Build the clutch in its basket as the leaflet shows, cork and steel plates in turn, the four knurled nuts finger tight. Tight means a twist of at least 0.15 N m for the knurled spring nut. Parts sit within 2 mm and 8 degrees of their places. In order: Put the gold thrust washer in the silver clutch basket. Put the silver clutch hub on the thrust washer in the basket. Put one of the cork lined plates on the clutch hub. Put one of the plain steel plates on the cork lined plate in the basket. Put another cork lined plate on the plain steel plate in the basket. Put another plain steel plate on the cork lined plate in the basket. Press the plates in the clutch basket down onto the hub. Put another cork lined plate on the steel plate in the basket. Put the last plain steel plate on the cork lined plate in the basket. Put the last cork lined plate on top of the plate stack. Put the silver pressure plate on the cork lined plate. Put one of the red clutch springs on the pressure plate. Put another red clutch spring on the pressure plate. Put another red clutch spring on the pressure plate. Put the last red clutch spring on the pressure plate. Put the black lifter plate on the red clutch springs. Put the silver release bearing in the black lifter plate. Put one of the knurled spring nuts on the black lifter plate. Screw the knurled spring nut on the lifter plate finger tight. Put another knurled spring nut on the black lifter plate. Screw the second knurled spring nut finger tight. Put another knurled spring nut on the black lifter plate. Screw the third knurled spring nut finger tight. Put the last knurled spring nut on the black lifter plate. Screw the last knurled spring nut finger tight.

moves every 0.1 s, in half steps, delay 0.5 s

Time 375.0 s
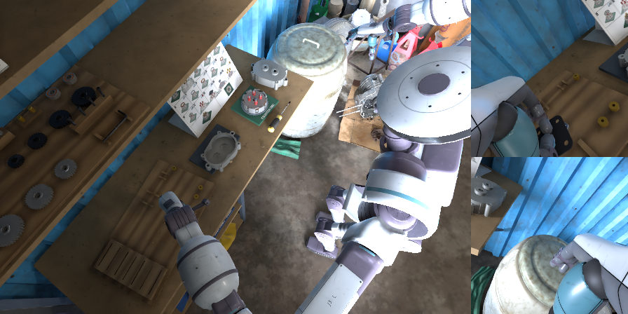C564 R642758514500600500432500573119t521486652i530630654m506630655e725626443 L433764323499600500572501430000t524455634i527432636m509444578e514694208

L557500601
L555500602500498500500e448496581
L555498602500498500500e449494587
L555498602e451496590
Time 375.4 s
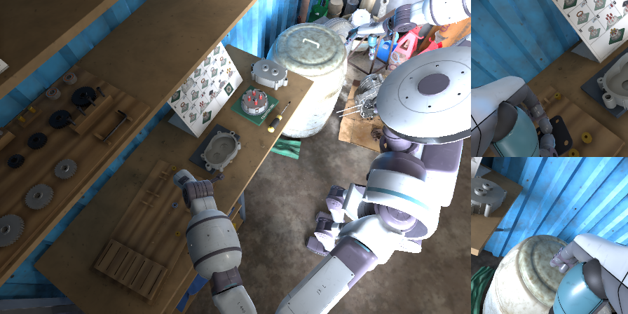C564 R642757514500600500432500573119t521486652i530630654m506630655e725625443 L445763343499600500573501431000t524455634i527432636m509444578e504692218

L557500601500498500500e454500594
L557500601e457498599
L557500601500498502500e461498607
L557500601500496502500e465500610
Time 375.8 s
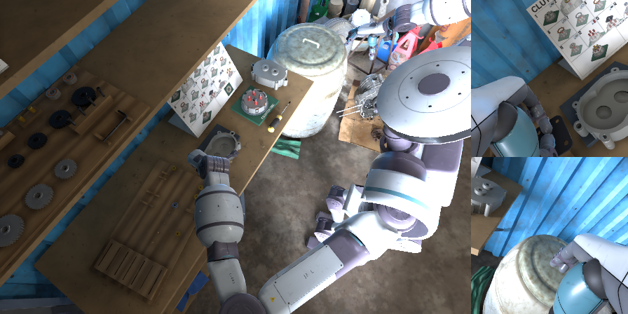C564 R642758514500600500432500573119t521486652i530630654m506630655e725626443 L455764362499600500573501432000t524455634i527432636m509444578e494692233

L557498601e470500615
L557498601500498500500e476500614
L555500602500498500500e481502619
L555496602e489500620
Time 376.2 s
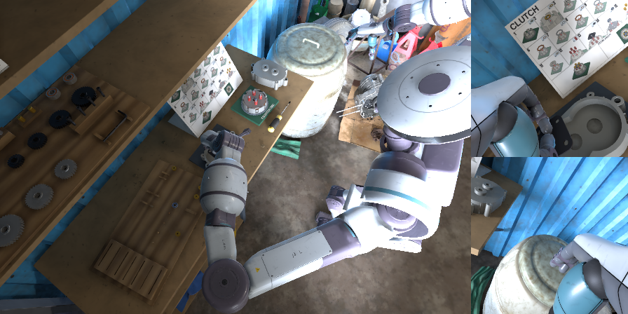C564 R642758514500600500432500573119t521486652i530630654m506630655e725626443 L468763385499600500575500433000t524455633i527432636m509444578e484692253

Re498500500 L557502599500498500500e494504621
L555498602500498502500e502502624
L557508601500496502500e506508623
L555502602e514506619
